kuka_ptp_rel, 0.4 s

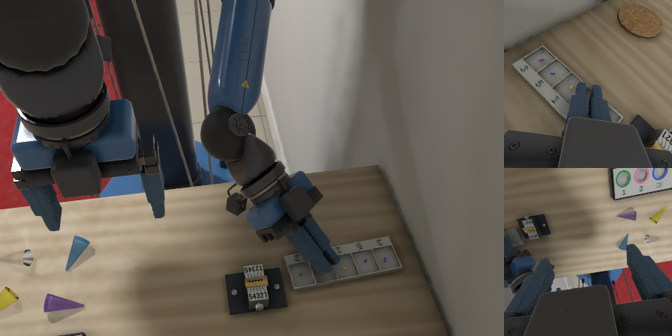R joints -26 24 93 0 -117 26, 533 -6 1034, 0 0 -100, 0 -100 0, 94. L joints -16 -5 76 -61 -50 88, 519 251 830, 63 52 -58, 63 -78 0, 7. Torso joints 803. Camera 842 97 1445, -63 10 -77, 15 99 0

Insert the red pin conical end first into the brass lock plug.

L: PTP_REL {A1 0.21, A2 0.63, A3 -2.17, A4 -1.13, A5 0.91, A6 1.65}
L: GRIP(8.5)
